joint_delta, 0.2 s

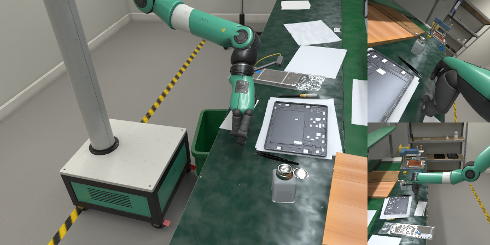R joints 21 34 47 -43 -68 78, 686 -373 27, -1 -11 -99, 5 -99 11, 35, tips 23 20 140, 23 96 141, 8 55 93. Camera 848 -1135 633, -34 75 -57, 94 34 -11

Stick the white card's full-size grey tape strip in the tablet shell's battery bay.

R517459585552532371499t500500500i500500500m500500500
